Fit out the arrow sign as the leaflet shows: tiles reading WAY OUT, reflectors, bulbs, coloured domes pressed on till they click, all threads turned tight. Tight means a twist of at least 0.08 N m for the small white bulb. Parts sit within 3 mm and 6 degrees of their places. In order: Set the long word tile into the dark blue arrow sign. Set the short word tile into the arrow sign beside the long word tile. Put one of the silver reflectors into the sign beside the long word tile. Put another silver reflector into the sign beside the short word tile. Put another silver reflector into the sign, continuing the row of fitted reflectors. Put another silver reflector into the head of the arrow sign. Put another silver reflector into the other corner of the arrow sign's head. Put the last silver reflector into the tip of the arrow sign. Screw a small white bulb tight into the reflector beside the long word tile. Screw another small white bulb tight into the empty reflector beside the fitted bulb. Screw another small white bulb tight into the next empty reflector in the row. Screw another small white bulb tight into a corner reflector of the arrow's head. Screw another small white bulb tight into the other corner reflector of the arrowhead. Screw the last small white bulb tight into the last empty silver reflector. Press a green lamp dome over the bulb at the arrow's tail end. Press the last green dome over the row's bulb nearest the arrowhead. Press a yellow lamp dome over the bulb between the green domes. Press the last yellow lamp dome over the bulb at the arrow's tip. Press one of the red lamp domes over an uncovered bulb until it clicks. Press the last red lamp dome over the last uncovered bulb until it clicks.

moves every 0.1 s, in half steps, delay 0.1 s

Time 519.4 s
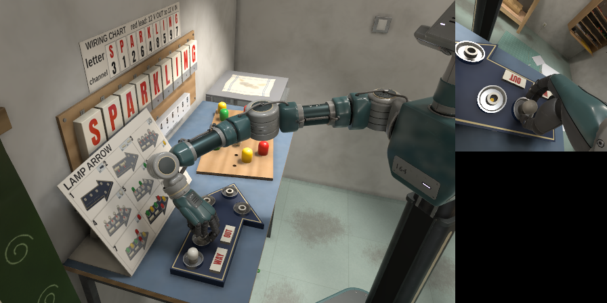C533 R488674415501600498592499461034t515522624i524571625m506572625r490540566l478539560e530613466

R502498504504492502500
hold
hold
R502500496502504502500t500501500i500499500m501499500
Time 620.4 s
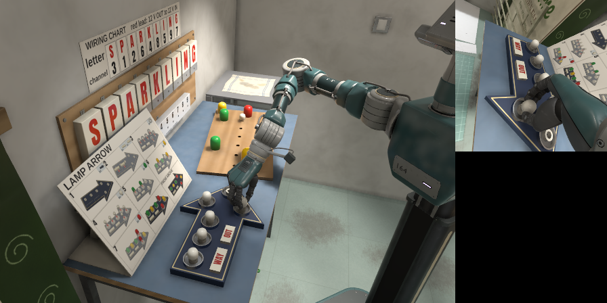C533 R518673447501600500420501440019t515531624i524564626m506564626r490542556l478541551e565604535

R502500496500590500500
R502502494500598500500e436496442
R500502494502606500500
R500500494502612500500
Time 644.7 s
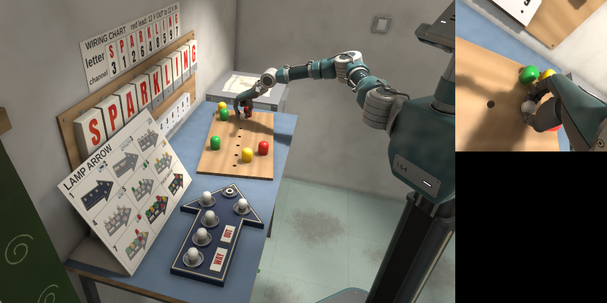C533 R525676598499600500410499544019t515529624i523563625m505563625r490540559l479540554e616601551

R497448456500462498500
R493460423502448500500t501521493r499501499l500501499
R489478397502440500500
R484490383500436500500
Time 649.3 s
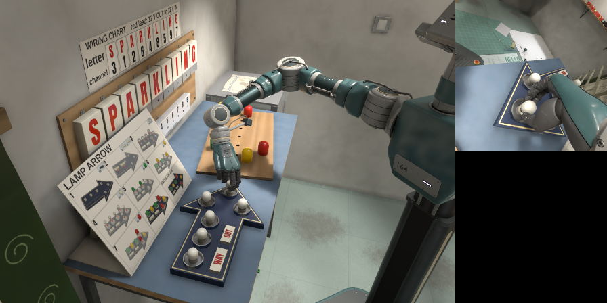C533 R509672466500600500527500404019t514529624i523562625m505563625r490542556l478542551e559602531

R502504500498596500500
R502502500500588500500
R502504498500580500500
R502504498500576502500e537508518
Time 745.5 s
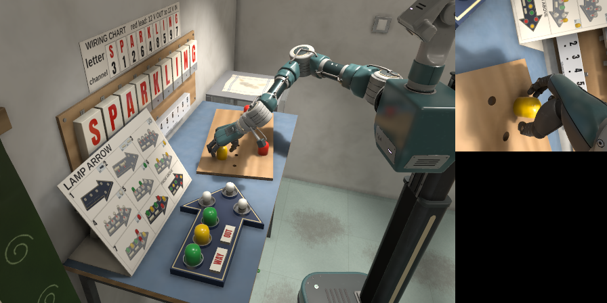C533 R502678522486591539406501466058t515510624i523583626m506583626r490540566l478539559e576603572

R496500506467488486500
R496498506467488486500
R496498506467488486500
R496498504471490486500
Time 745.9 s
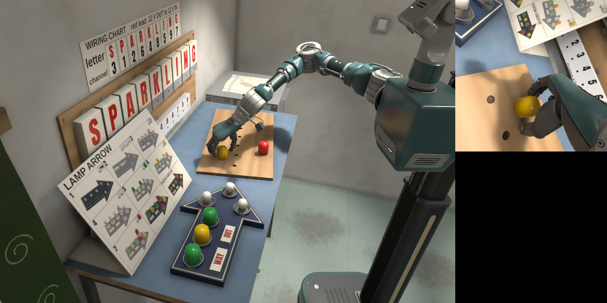C533 R502678523494599515410501457058t515510624i523583626m506583626r490540566l478539559e583601576

R496500502481494491500
hold
R500502496
hold
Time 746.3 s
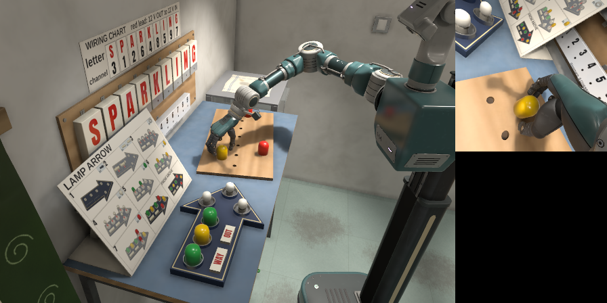C533 R501677523500600500412500453058t515510624i523583626m506583626r490540566l478539559e584601577

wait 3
R500504494
hold
R500502496
hold
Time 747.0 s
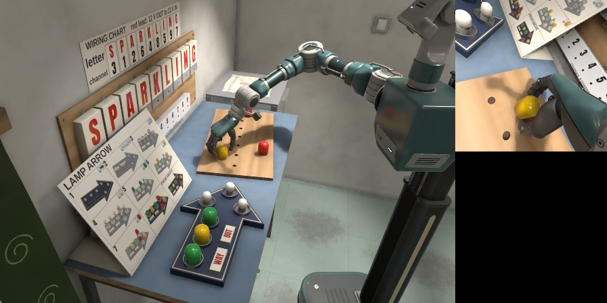C533 R502677523500600500412500453058t515510624i523583626m506583626r490540566l478539559e584601577

hold
Rt500506500i500495499m500494499
Rt500512500i500489499m500488499
Rt500512500i500488500m500488500
Rt500511500i500489500m500488500
Rt500498500i500492500m500499500
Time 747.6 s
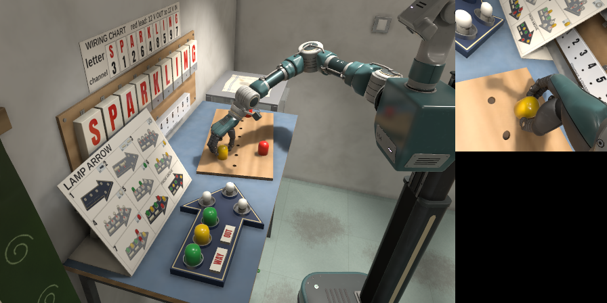C533 R502677523500600500412500453038t515520624i523573625m506573625r490540566l478539559e584601577

Rt501515497i499495499m500494498r500500499l501500499
Rt504533490i499490497m499488495r500500497l501500497
Rt505544482i498483494m499482492
Rt505540484i498481494r500500497l500500497
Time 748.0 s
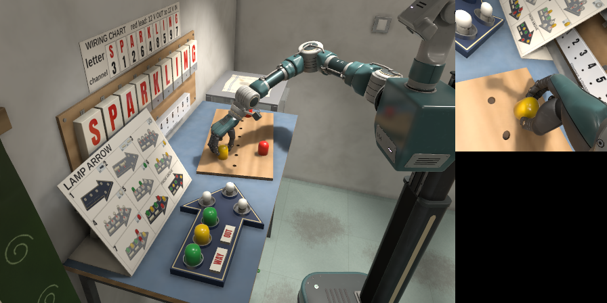C533 R502677523500600500412500453035t515521624i524571625m506571625r490540565l479539558e584601577

Rt505541483i497477493m500477491r500500497
Rr500500497l501501498
Rr500500497l501501498
hold
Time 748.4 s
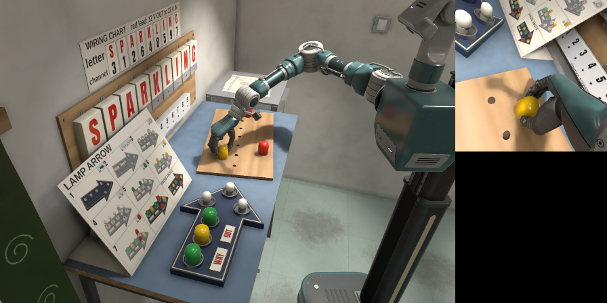C533 R502677523500600500412500453033t515522624i524571625m507571625r490540561l479540555e585601577

Rt505542482m498478491r500501497l500500498
hold
hold
R498498498r499501499l500501499
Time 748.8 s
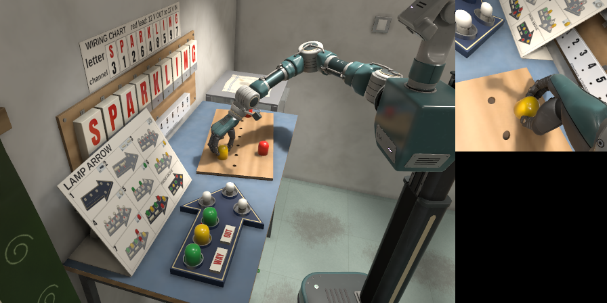C533 R502677523500600500412500453033t515522624i524571625m506570625r490541557l479540552e585601577

R498494498
R498482496e510488505
R500464496r500501499l500501499
R501444482
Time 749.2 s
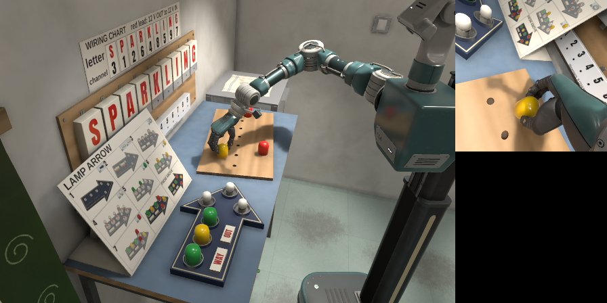C533 R502674523500600500412500453033t515523624i524571625m506570625r490541557l478541552e585600578

R505430462
R507436432
R510460406
R511484391e458480469
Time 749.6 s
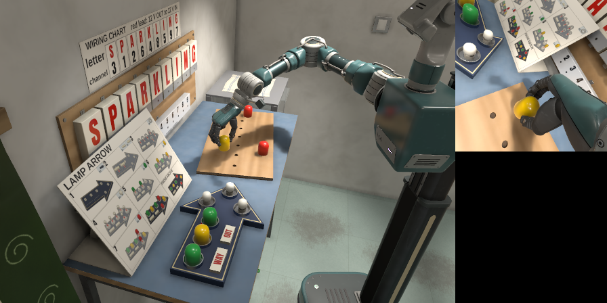C533 R503661513500600500412500453033t515523624i524571625m506570625r490542556l478542551e584596577

R512498387
R514502387
R516504387
R513504389e447496446
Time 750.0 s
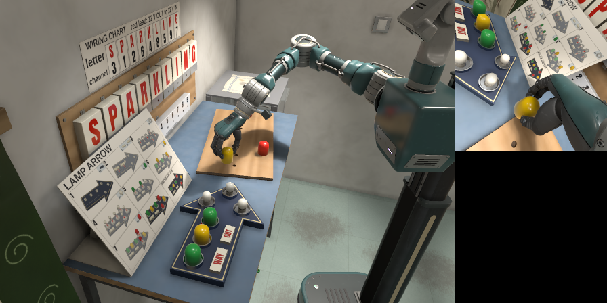C533 R506660490500600500412500453033t515523624i524571625m506570625r490542556l478542551e573592568

R511506391e448494440
R510512406
R509520428
R505518456
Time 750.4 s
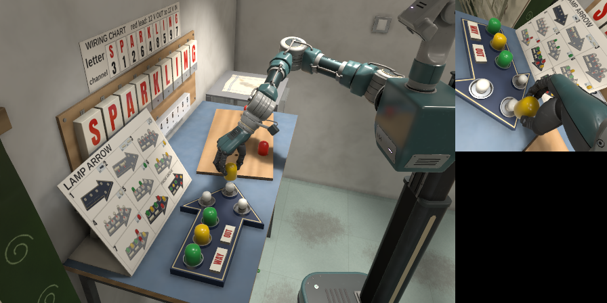C533 R509661469500600500412500453033t515523624i524571625m506570625r490542556l478542551e561592554

R501510480
hold
hold
hold
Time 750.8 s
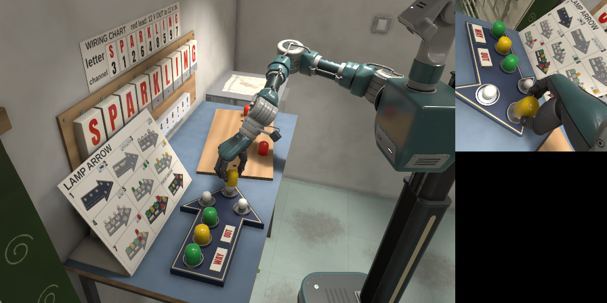C533 R509663466500600500412500453033t515523624i524571625m506570625r490542556l478542551e558593550

hold
R496504500
hold
R496502500
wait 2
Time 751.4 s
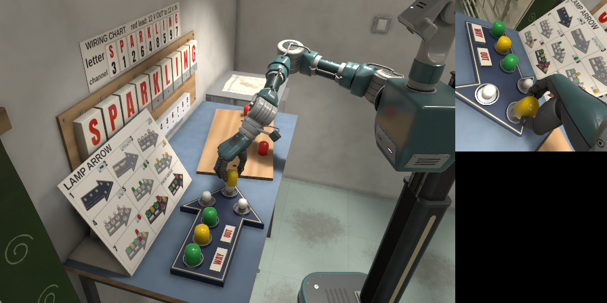C533 R509663466500600500412500453033t515523624i524571625m506570625r490542556l478542551e558593551

R496502498
R492502499
R494514500
R496530498
R498546498
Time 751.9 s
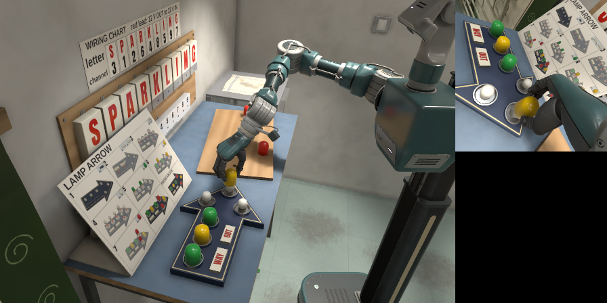C533 R508663466500600500412500453033t515523624i524571625m506570625r490542556l478542551e558594550

R498550498e500522502
R498544498
R498532498
R498528498
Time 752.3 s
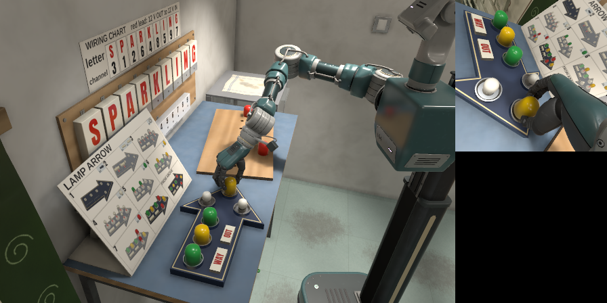C533 R508672466500600500412500453033t515523624i524571625m506570625r490542556l478542551e557598549

R498528498
R498528498
hold
R498516498
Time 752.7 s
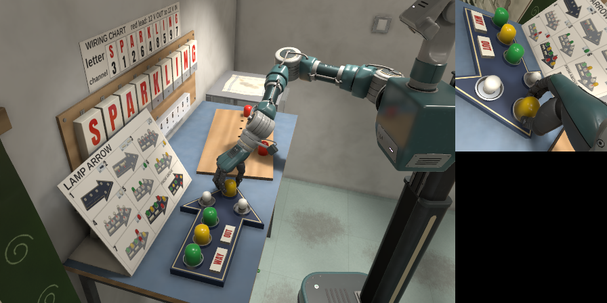C533 R508674466499600500412499453033t515522624i524570625m506570625r490542556l478542551e557600549

R500504498
R500498498
R500494498
R500494498
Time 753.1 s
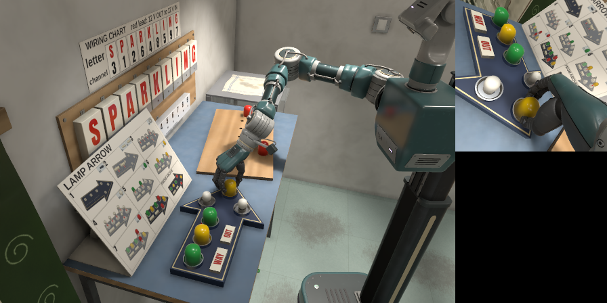C533 R508674466500600500412500453033t515522624i524570625m506569625r490542556l478542551e557600549

hold
hold
R498498496t502523494i499489497m500489496
R498502496t500499500i500499500m500499500
Ri500501500m500501500
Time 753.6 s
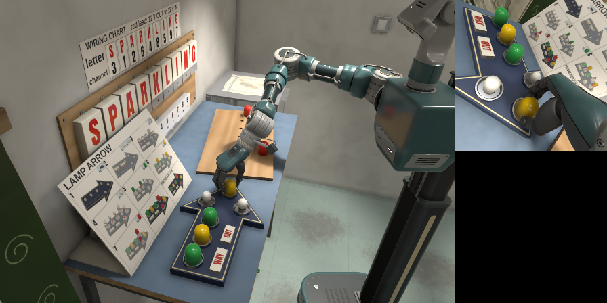C533 R508674466500600500412500453034t515521624i524570625m506570625r490542556l478542551e557600550

Rt500499500i500502500m500501500
Rt500499500i500502500m500502500
Rt500498500i500502500m500502500
Rt501493500i500507500m500508500r500500503l501498502
R498502500t501495500r500499504l500499503
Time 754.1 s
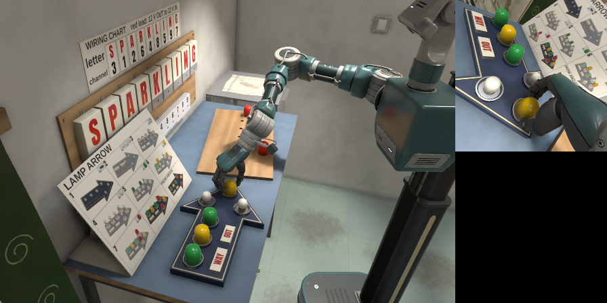C533 R508674466500600500412500453042t514517624i524574626m506574626r490542556l478542551e557600549

R498488500m501504500r500498507l501498505
R500470500l500499504
R502452506t500499500i500502500m500502500r500500504e517464521
R509446519500498500500r500500502l500500502
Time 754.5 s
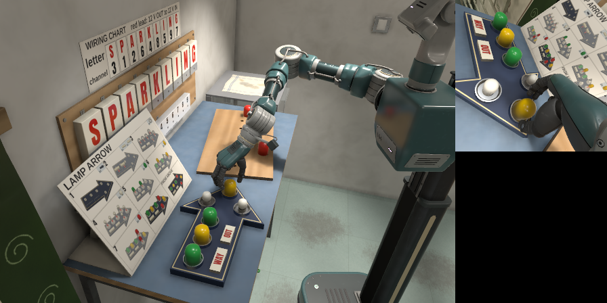C533 R508669466500600500412500453052t515513624i524580626m506580626r490540563l478540556e557598550

R523460546r500500502
R537480575500498498500l500500502
R544496591500498498500r500500501
R546500591502496500500l501500501e590502590
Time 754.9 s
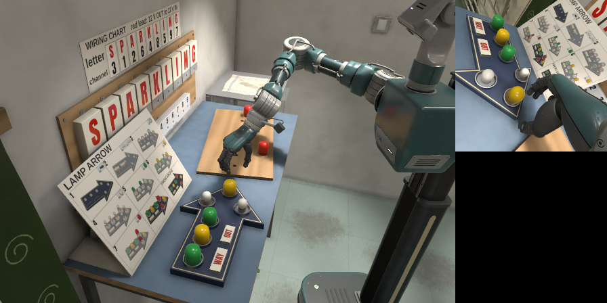C533 R514662478500600500412500452054t515513624i524581626m506582626r490540565l478540559e565593560

R546504591502496498500e595504580
R546502589l501499501e605510579
R546504589500498498500e611518572
R546504591500496500500
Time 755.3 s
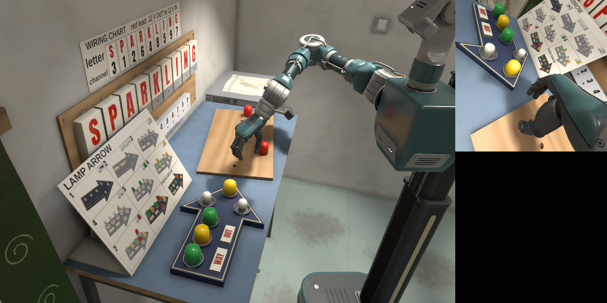C533 R525661498500600500413500450054t515512624i524581626m506582626r490540566l479539560e583594576

R544502591
R544502589502498498500
R544504589502498498500
R544510587502496498500
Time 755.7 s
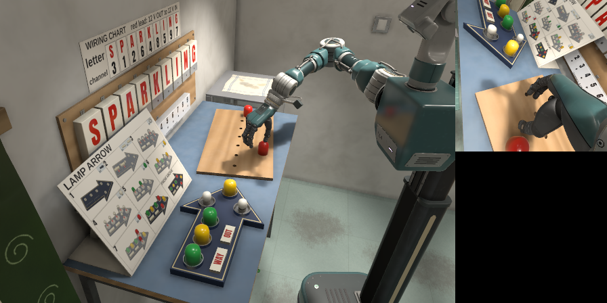C533 R535661517500600500415500448054t515512624i524581626m506582626r490540566l479539560e606599587

R537520573e605534513
R526530554500498498500e578528503
R512524529
hold
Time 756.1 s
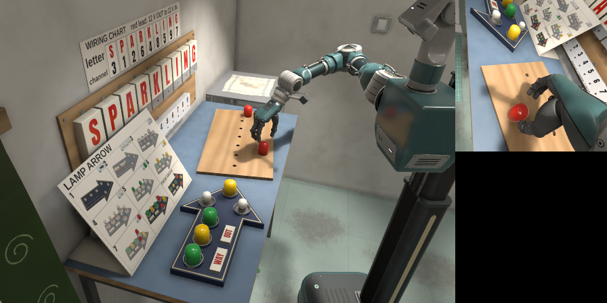C533 R543666532500600500416500446054t515512624i524581626m506582626r490540566l479539560e626605590

hold
hold
hold
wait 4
R497524492
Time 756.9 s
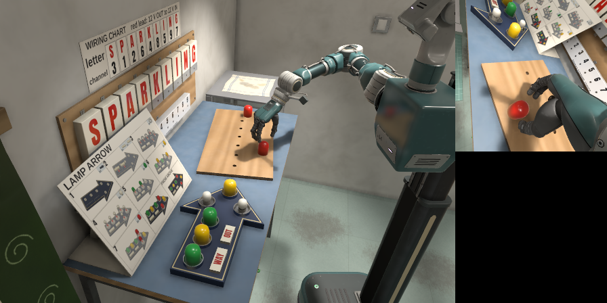C533 R543666532501600500416501446054t515512624i524581626m506582626r490540566l479539560e627605590

R497548492500498502500
R496552494
R498540498500500500500t500503500i500497500m500497500
R498526496t500508500i500492500m500491500
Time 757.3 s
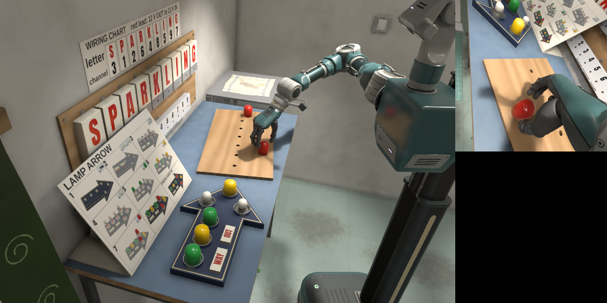C533 R543673531500600500416500446054t515512624i524581626m506582626r490540566l479539560e625605590

R498518496t500512500i500488500m500487500
R498510496t500511500i500487500m500487500
Rt500504500i500492500m500495500
Rt501515496i499494498m500493496r500500499l500500499
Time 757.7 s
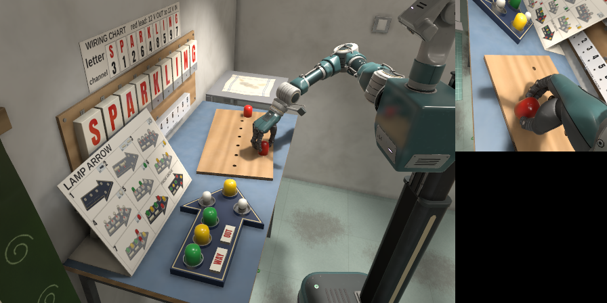C533 R542677531500600500416500446037t515520625i524571626m506571626r490540566l479539560e624604590

Rt503533489i498488495m500486493r500500497l500500497
Rt505544482i497482493m499481491
Rt503535487i497484495m500483493r500500497l501500497
Rr500500497l501501497
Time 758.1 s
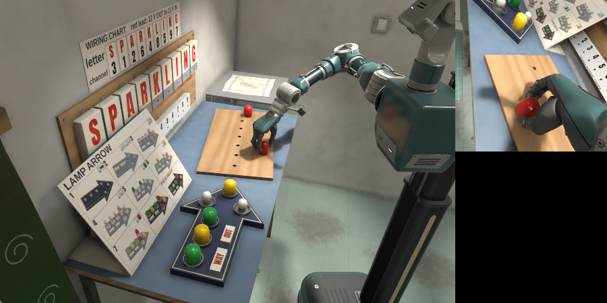C533 R543677531500600500416500446033t516522624i524570625m506571625r490540563l479539557e624605590

Rr500500497
R498498496r500500497l500500498
R498490496t502528491i498487497m499485495r500501497l500500498
R498474496l500500498
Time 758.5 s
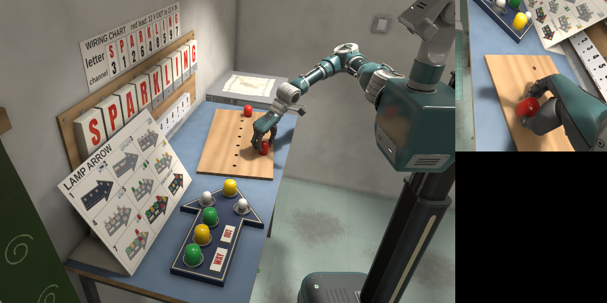C533 R543677531500600500416500446034t516522624i524570625m506571625r490540560l479540554e624605590

R498456494r500501498l500501498
R491432487
R484418475
R469426452500502500500r499501499l500501499
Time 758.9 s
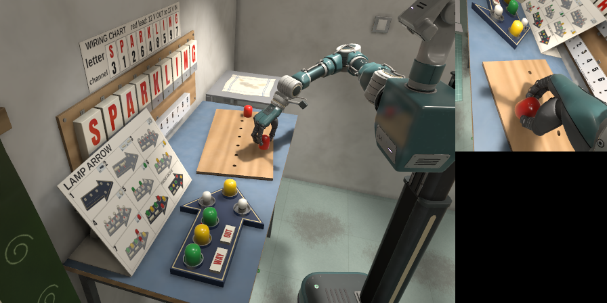C533 R542667531500600500416500446034t516522624i524570625m505571625r490541557l479540552e625604590

R454446431
R441472416e405464482
R438490410t501528491r500502499e396460473
R440500406500502500500t501530490i498485496m500484494e398462465
